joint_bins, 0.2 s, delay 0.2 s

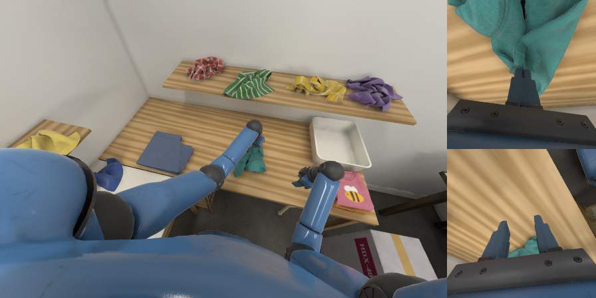R joints 14 5 112 11 -106 -69, 487 -272 899, 22 14 -97, -85 51 -13, 43. L joints -23 38 57 2 -75 -6, 677 -38 878, 30 -16 -94, 47 88 1, 2. Torso joints 696. Base. Camera 100 17 1611, 56 14 -82, 24 -97 0

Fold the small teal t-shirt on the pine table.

128 128 128 128 128 128 118 133 126 137 130 122 124 9 128 128 128 128
